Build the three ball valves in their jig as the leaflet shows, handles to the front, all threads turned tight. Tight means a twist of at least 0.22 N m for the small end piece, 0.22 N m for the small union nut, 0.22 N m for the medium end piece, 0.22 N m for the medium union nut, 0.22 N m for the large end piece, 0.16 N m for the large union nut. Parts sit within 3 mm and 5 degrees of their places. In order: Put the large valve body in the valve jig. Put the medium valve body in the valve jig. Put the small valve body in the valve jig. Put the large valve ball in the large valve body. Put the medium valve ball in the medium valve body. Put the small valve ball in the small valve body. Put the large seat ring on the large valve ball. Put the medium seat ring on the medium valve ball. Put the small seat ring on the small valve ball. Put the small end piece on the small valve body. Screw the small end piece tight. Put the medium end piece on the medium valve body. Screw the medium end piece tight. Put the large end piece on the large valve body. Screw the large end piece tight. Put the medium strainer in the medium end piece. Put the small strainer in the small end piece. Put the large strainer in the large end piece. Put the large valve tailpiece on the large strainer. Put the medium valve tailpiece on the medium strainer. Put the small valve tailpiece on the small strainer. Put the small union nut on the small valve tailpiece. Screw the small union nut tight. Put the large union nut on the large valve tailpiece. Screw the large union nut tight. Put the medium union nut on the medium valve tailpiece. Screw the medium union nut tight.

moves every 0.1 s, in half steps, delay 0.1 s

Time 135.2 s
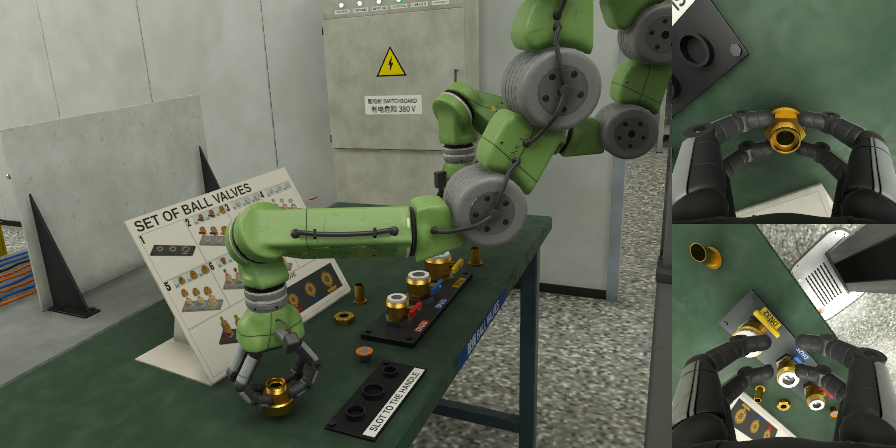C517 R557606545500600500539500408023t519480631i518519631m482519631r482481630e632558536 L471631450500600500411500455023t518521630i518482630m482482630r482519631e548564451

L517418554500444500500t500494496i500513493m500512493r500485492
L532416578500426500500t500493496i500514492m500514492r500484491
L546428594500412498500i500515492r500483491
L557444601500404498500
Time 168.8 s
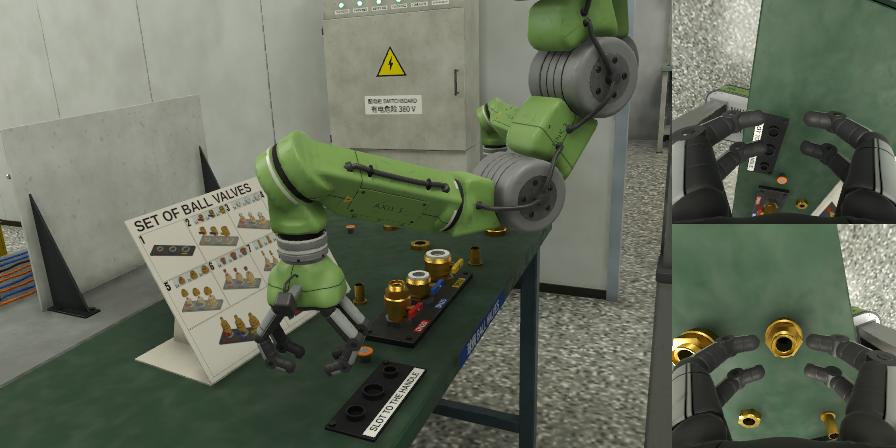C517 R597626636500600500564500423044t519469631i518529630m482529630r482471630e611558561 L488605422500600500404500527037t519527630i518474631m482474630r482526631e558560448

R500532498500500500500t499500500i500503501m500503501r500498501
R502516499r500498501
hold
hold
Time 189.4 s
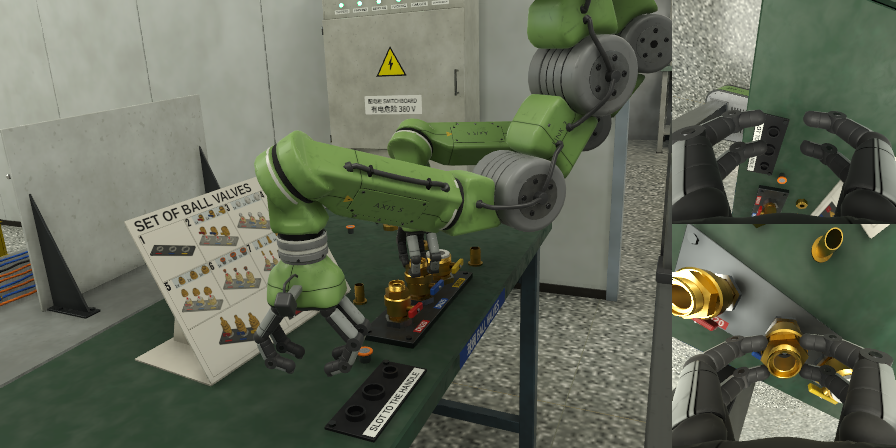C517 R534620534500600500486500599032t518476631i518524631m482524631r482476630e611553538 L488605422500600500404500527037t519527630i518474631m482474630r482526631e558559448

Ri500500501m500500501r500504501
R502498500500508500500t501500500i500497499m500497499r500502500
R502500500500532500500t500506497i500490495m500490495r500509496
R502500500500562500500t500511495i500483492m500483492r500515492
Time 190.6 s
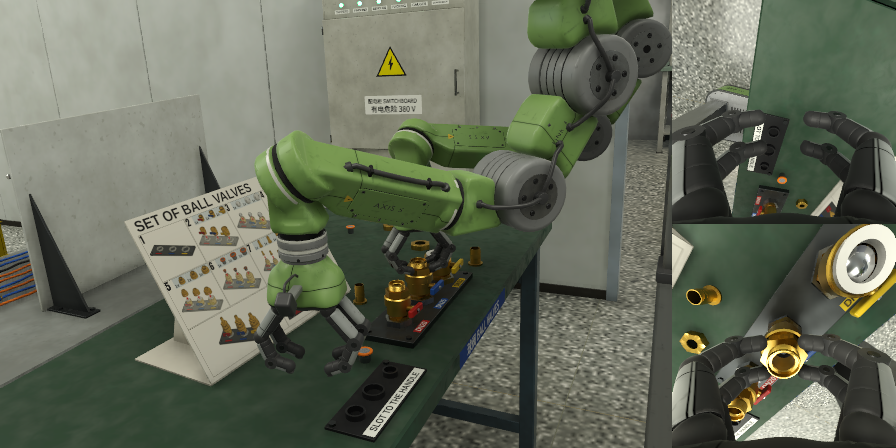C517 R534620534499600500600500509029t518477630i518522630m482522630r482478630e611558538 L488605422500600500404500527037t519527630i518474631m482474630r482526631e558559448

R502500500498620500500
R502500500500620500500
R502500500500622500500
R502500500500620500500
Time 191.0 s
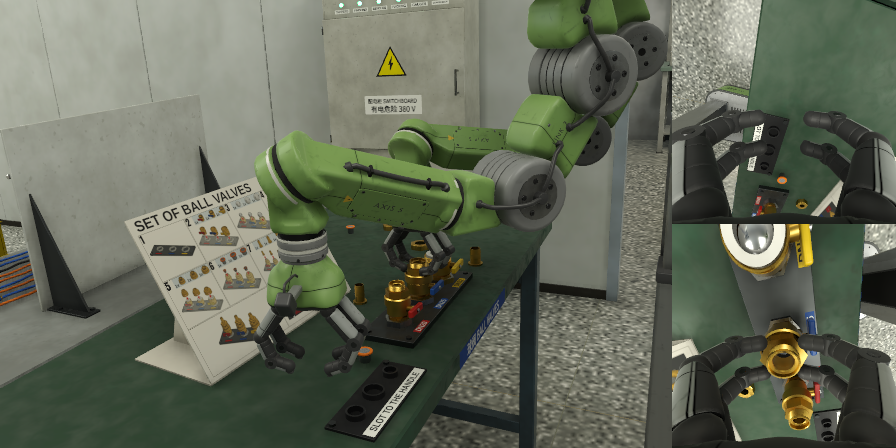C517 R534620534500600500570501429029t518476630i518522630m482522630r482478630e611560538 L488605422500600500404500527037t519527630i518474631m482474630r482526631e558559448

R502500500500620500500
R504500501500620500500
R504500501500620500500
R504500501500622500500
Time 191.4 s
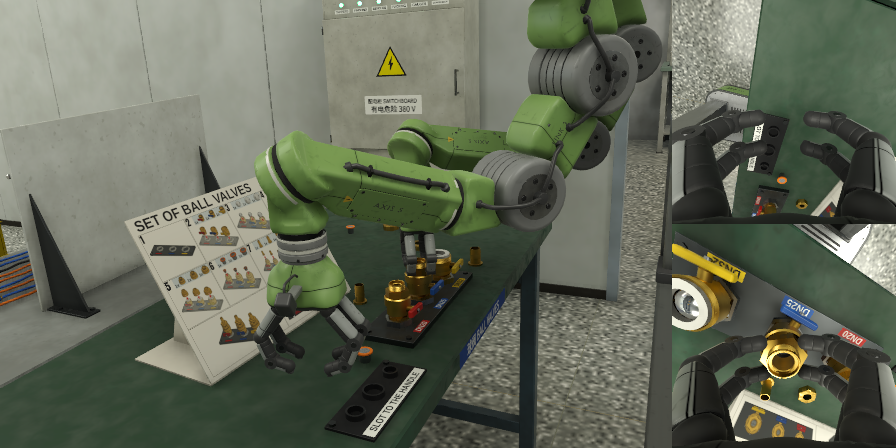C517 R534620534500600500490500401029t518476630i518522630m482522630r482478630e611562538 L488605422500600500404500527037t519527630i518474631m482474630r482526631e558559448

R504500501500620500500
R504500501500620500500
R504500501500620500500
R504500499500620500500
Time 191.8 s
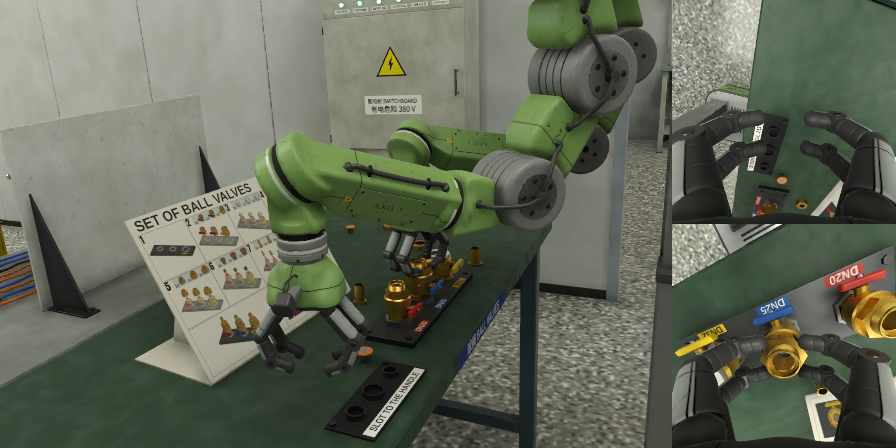C517 R534620534500600500417501445029t518476630i518522630m482522630r482478630e611564538 L488605422500600500404500527037t519527630i518474631m482474630r482526631e558559448

R504500499500620500500
R504500499500614500500
R504500499500582500500
R504500499500544500500
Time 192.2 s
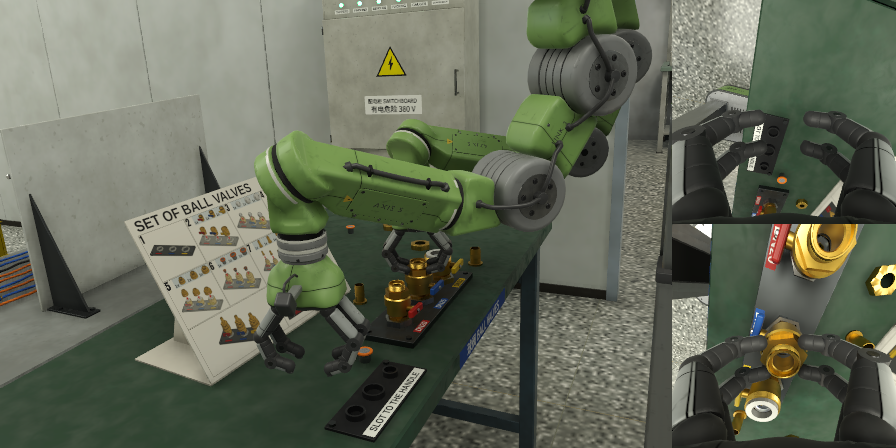C517 R534620534501600500403501524029t518477630i518522630m482522630r482478630e610565538 L488605422500600500404500527037t519527630i518474631m482474630r482526631e558559448

R502500499500518500500
hold
hold
R504500499500496500500t500507497i500487494m500487495r500513494
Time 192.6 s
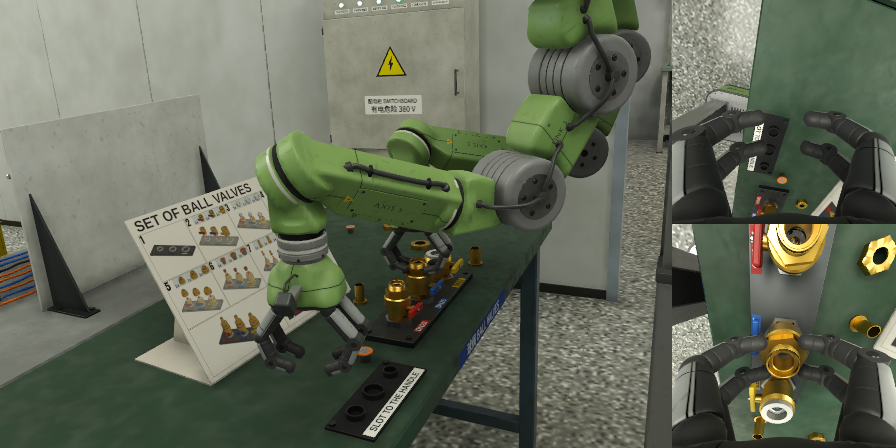C517 R534620534501600500407501537029t518476630i518522630m482522630r482478630e610566538 L488605422500600500404500527037t519527630i518474631m482474630r482526631e558559448

Rt500503499i500495498m500495498r500505498
R502500499500494500500t500499500i500501500m500501500r500499500
R502500499500490500500t500498500
R502500499500470502500t500497500i500502500m500502500r500498500
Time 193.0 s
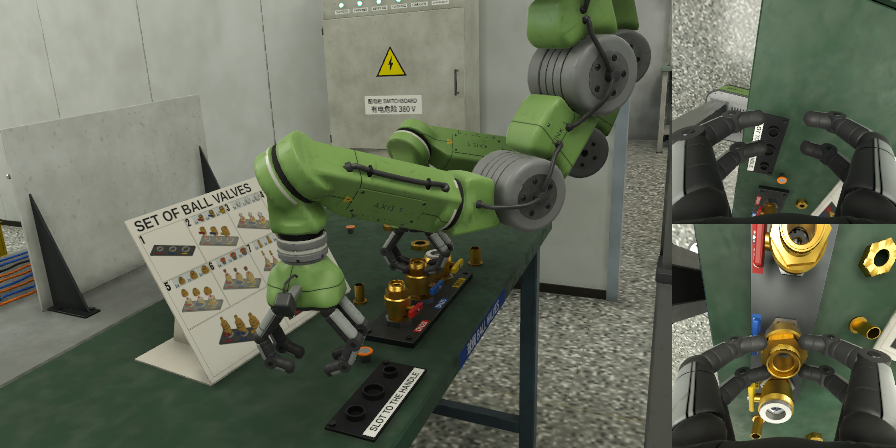C517 R534620534501600500406501534030t518476630i518522630m482523630r482478630e610565538 L488605422500600500404500527037t519527630i518474631m482474630r482526631e558559448

R502500499500448502500t500497500i500503500m500503500r500497500
R502500500500420500500t500496500i500505500m500505500r500495500
R502498500500398500500m500504500r500496500
R502498500500388500500m500502500
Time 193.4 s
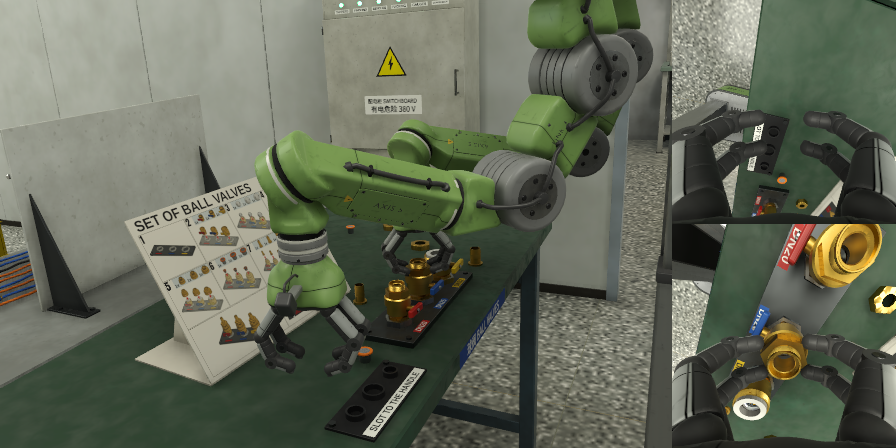C517 R534620533500600500401500490038t518472630i518527631m482526630r482473630e611565538 L488605422500600500404500527037t519527630i518474631m482474630r482526631e558559448

R502498500500386500500
R502500500500386500500
R502500500500388500500
R504500501500388500500t500501500
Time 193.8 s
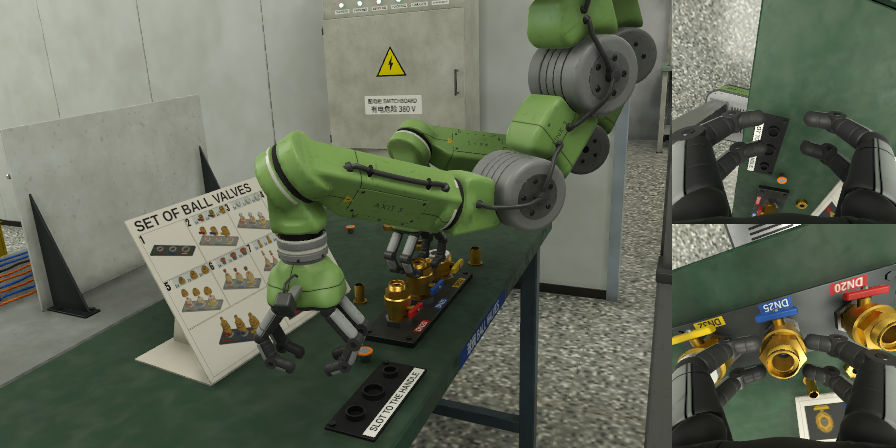C517 R534620533500600500440500420041t518471630i518528630m482528630r482472630e611564538 L488605422500600500404500527037t519527630i518474631m482474630r482526631e558559448

R502498500500386500500
R502498500500386500500
R504498501500386500500
R502498500500386500500m500501500e502484500
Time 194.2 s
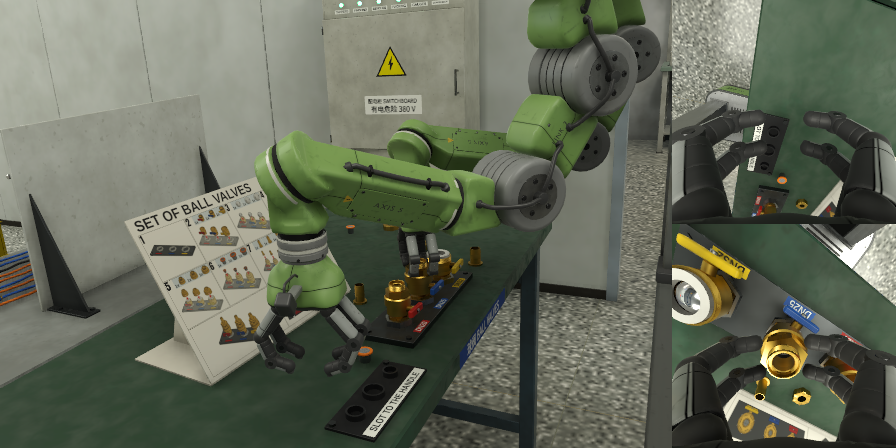C517 R534620534500600500519500402040t518472630i518528630m482528630r482472630e611563538 L488605422500600500404500527037t519527630i518474631m482474630r482526631e558559448

R502500500500386500500
R502500500500386500500
R502498500498388500500
R504498501498388500500
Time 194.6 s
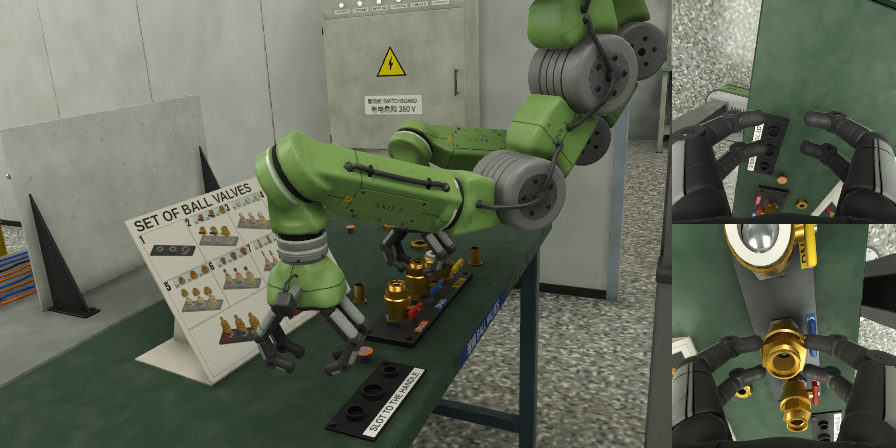C517 R534620534500600500586500448040t518472630i518528630m482529630r482472630e611560538 L488605422500600500404500527037t519527630i518474631m482474630r482526631e558559448

R504500501500386500500
R502500500500386502500
R502498500500386502500
R502498500500388500500
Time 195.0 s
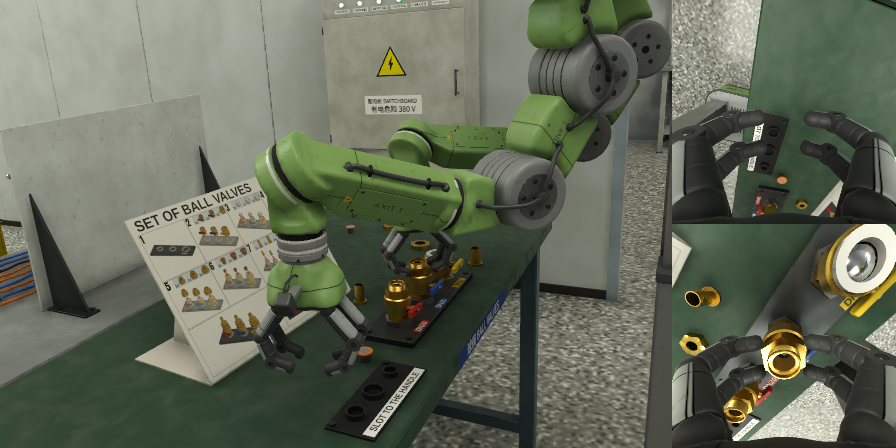C517 R534620534500600500596500528040t518472630i518528630m482529630r482472630e611558538 L488605422500600500404500527037t519527630i518474631m482474630r482526631e558559448

R502500500500388500500
R502500500500386500500
R504500501500386500500
R502498499498386500500
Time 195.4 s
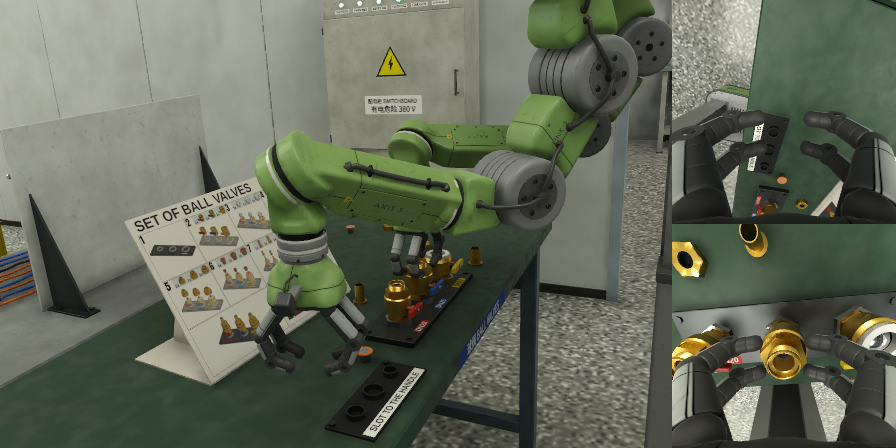C517 R534620534500600500544500590040t518472630i518528630m482529630r482472630e611556538 L488605422500600500404500527037t519527630i518474631m482474630r482526631e558559448

R502498499498394500500
R502498500500432502500
hold
hold
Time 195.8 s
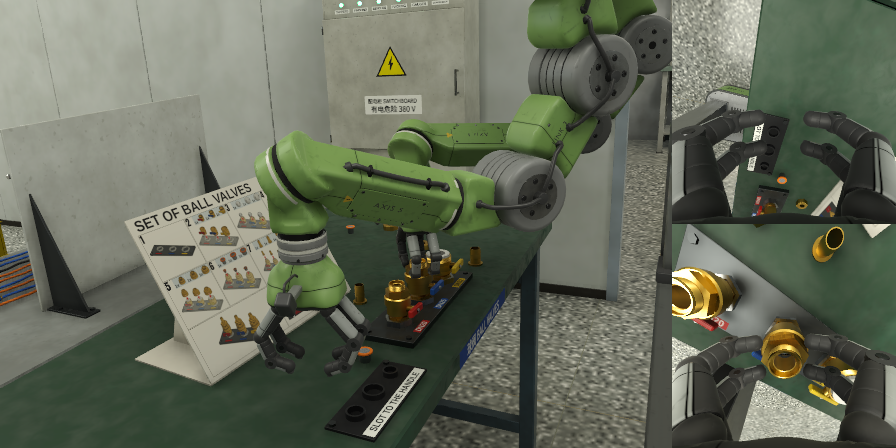C517 R534620533500600500484500599040t518472630i518528630m482529630r482472630e611554538 L488605422500600500404500527037t519527630i518474631m482474630r482526631e558559448

hold
Rt500506500i500495500m500495500r500505500
Rt500510500i500490500m500489500r500510500
R502498500500502500500t500502500i500496499m500496499r500504499
Rt500497500i500499500m500499500r500501500
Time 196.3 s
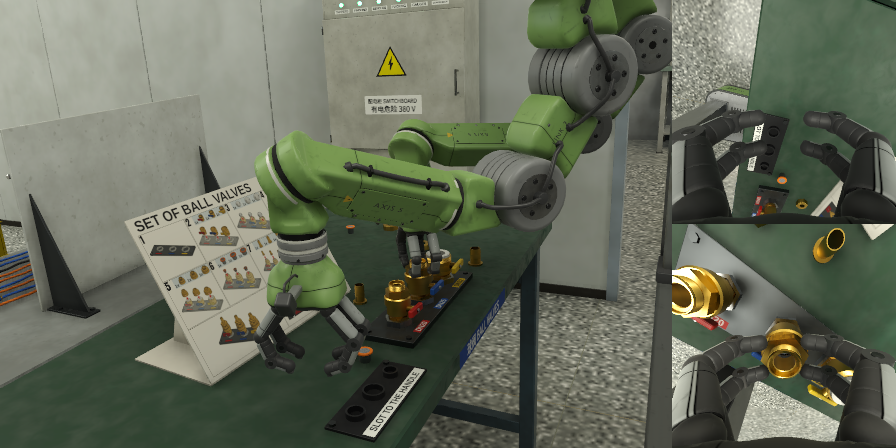C517 R534620533500600500485500599030t518477630i518523631m482524631r482477630e611554538 L488605422500600500404500527037t519527630i518474631m482474630r482526631e558559448

R502500500500502500500t500498499i500497499m500497499r500502499
R502500500500502500500t500504498i500489496m500489496r500510496
R502498500500502500500t500510496i500483492m500483492r500517492
R502498499500506500500t500510496i500482491m500482491r500518491
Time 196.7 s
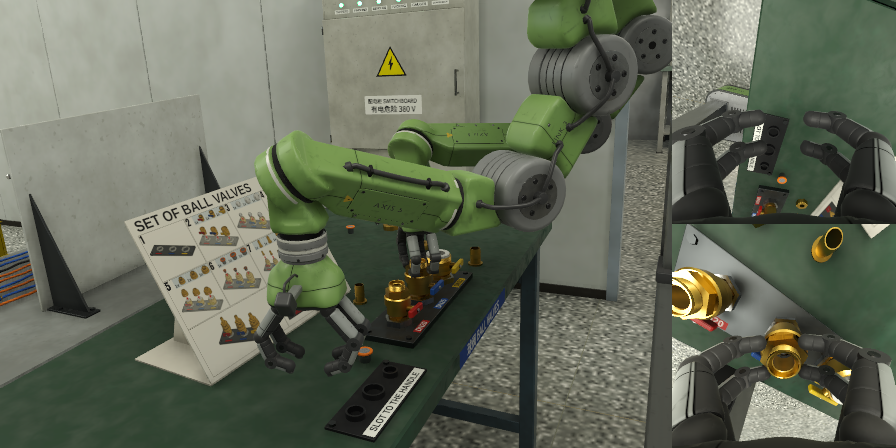C517 R534620534500600500486500599029t518476629i518522630m482522630r482478630e611554538 L488605422500600500404500527037t519527630i518474631m482474630r482526631e558559448

R502498499500532500500t500506497i500487494m500487494r500514494
R502498499500562500500t500506498
R502498500500592500500t500507497i500486493m500486493r500515493
R502500500500610500500t500508496i500484492m500484492r500517492
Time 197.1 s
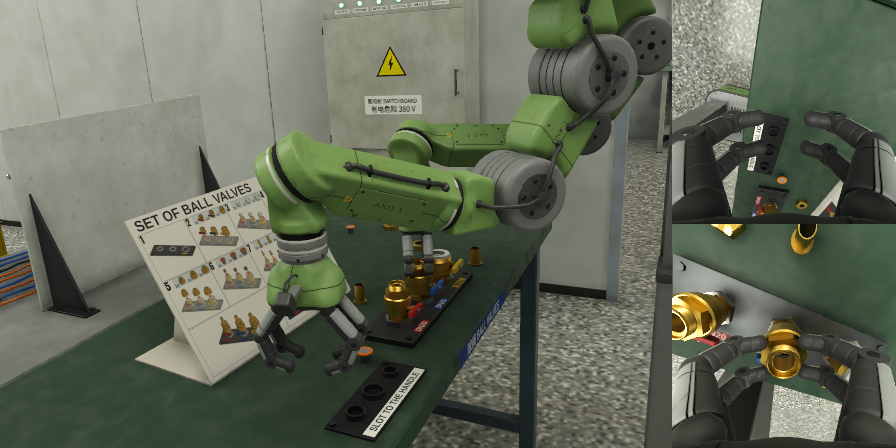C517 R534620534500600500517500598029t519477630i518522630m482522630r482478630e611555538 L488605422500600500404500527037t519527630i518474631m482474630r482526631e558559448

R502500499502618500500t500509496i500482491m500482491r500519491
R502500499502620500500
R502500500500620500500
R502500500500620500500
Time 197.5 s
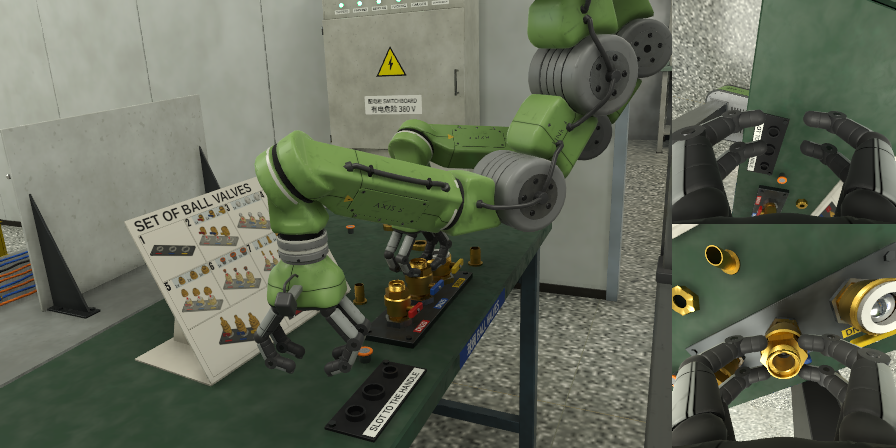C517 R534620534500600500586501551029t519477630i518522630m482522630r482478630e611557538 L488605422500600500404500527037t519527630i518474631m482474630r482526631e558559448

R502500500500620500500
R502500500500618498500
R502500500500600498500
R502500500500578500500
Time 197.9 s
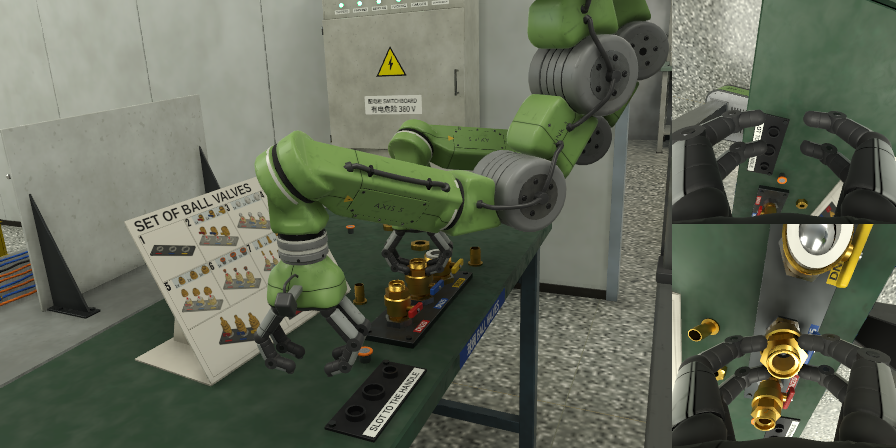C517 R534620534500600500595500469029t519477630i518522630m482522630r482478630e611560538 L488605422500600500404500527037t519527630i518474631m482474630r482526631e558559448

R502500500500564500500
R502500500500560500500
R502500500500558500500
R502500500500556500500t500508496i500484492m500484492r500517492
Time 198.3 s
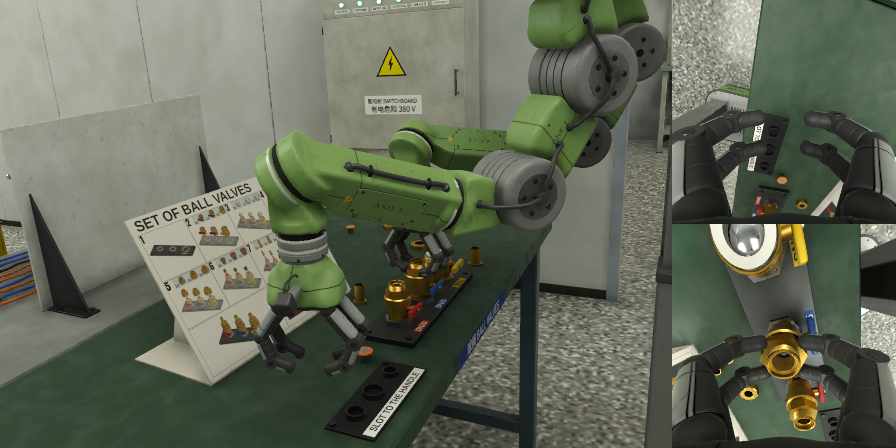C517 R534620534499600500570501428029t519477630i518522630m482522630r482478630e611561538 L488605422500600500404500527037t519527630i518474631m482474630r482526631e558559448

R502500500500556500500t500507497i500486493m500486493r500515493
R502500500500558500500t500505497i500487494m500487494r500514494
R502500500500558500500
R502500500500556500500
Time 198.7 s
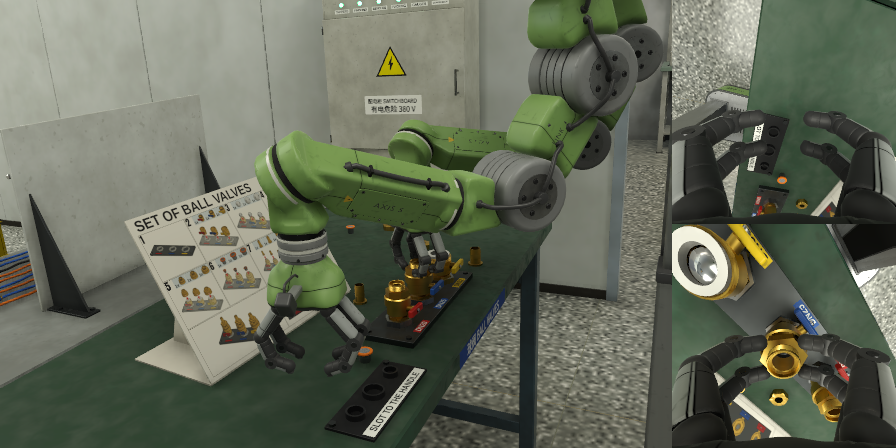C517 R534620534500600501534501406029t519477630i518522630m482522630r482478630e611562538 L488605422500600500404500527037t519527630i518474631m482474630r482526631e558559448

R502500500500556500500
R504500501500558500500
R504500501500558500500t500507497i500486493m500486493r500515492
R504500501498558500500t500508496i500484492m500484492r500517491
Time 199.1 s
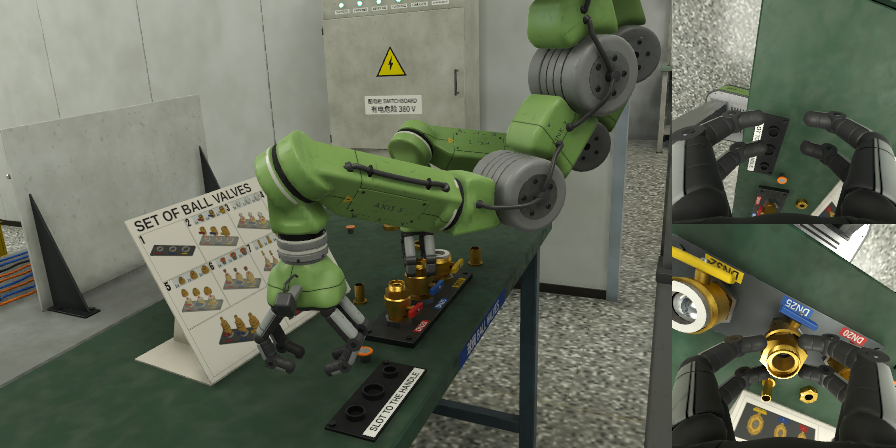C517 R534620534500600501494501400029t519477630i518521630m482522630r482478630e611563538 L488605422500600500404500527037t519527630i518474631m482474630r482526631e558559448

R504498501498558500500t500509496i500483491m500482491r500519490
R504498501500556500500
R504498501500498500500
hold
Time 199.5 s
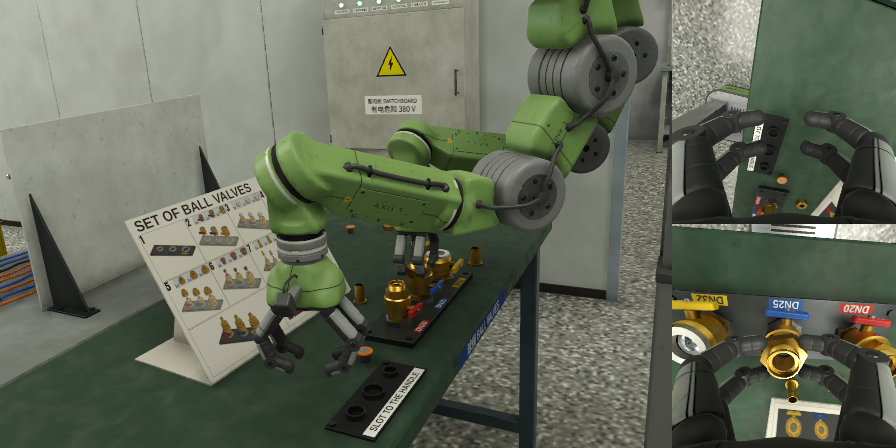C517 R534620534500600500459500409029t519477630i518522630m482522630r482478630e611563538 L488605422500600500404500527037t519527630i518474631m482474630r482526631e558559448

hold
hold
hold
R502496500500504502500
R502494500500506502500
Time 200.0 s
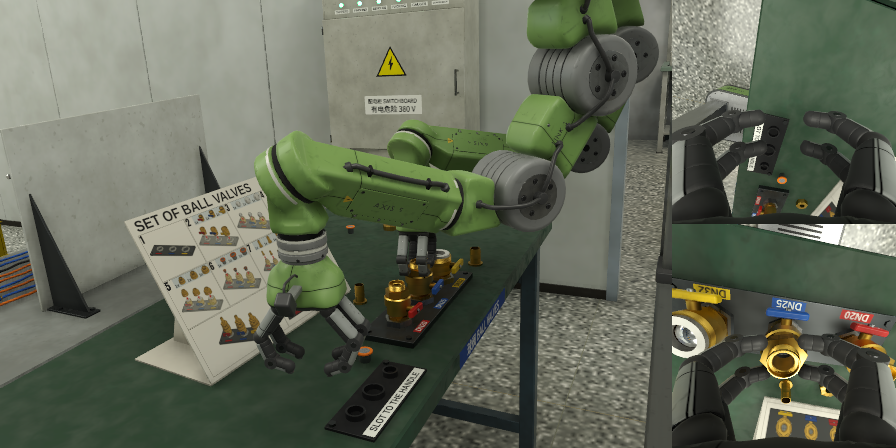C517 R534620534500600500469500405029t519477630i518522631m482522630r482478630e611563538 L488605422500600500404500527037t519527630i518474631m482474630r482526631e558559448

R502494500500508500500t499505498i500487494m500487495r500514494
R502494500500508500500t499506497i500486492m500486493r500516492
R502494500500508500500t499508496i500484491m500484492r500517491
R502496500500510500500t500509495i500483490m500483491r500519490
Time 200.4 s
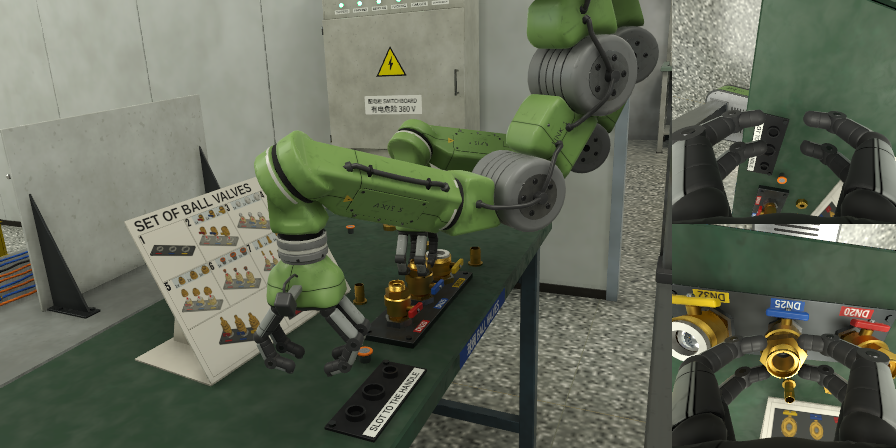C517 R534620534500600500464500407029t518476630i518521631m482522631r482478631e611563538 L488605422500600500404500527037t519527630i518474631m482474630r482526631e558559448

R502496500500510500500
R502496500500510502500
R502496500500512502500
R504498501500500500500
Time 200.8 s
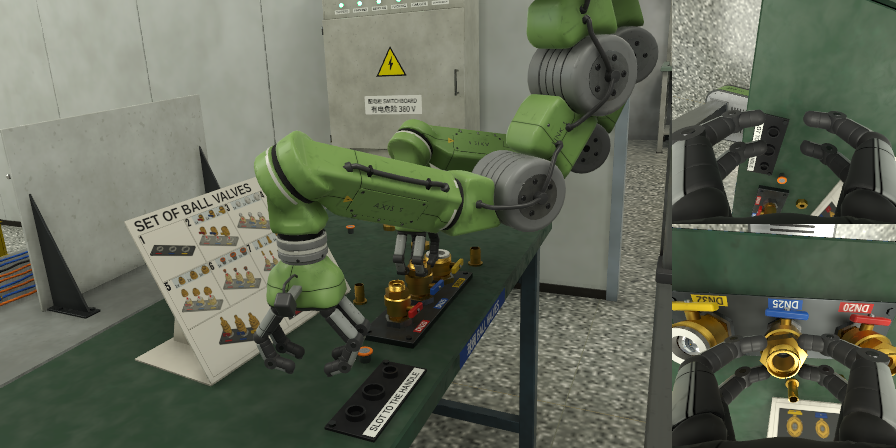C517 R534620534499600500458500409029t519476630i518521631m482522631r482478631e611563538 L488605422500600500404500527037t519527630i518474631m482474630r482526631e558559448

hold
hold
hold
hold
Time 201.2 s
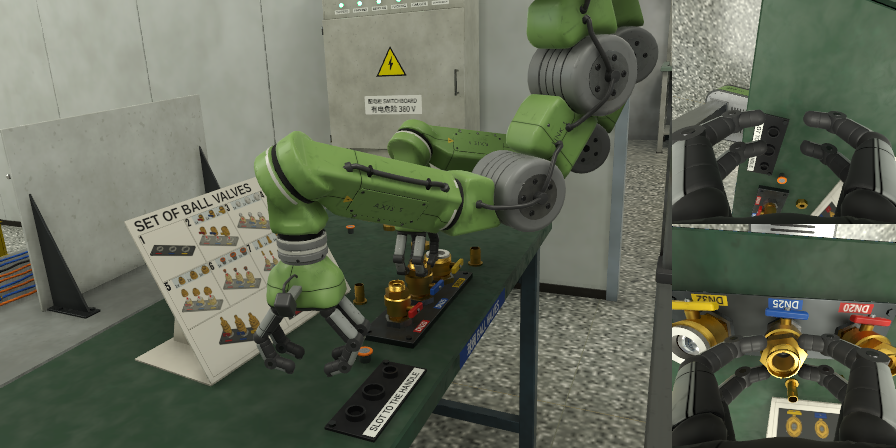C517 R534620534500600500459500409029t519476630i518521631m482522631r482478631e611563538 L488605422500600500404500527037t519527630i518474631m482474630r482526631e558559448

R504496501t500508497i500486493m500486493r500515492
R504492501t500503499i500494498m500494498r500506498
Rt500499500i500501500m500501500r500499500
R502488500t500498500
R502470500t500497500i500502500m500502500r500498500
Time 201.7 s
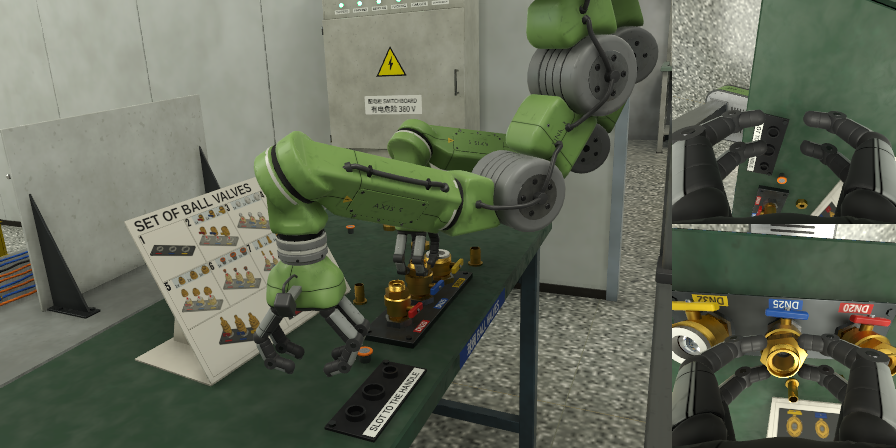C517 R534620534500600500459500409029t519476630i518522631m482522631r482478631e611563538 L488605422500600500404500527037t519527630i518474631m482474630r482526631e558559448

R505456505498498500500t500497500i500503500m500502500r500497500
R513456530498494500500t500493500i500509500m500508500r500492500
R520462561500490500500t500494501m500508500r500492500
R529472596500482498500
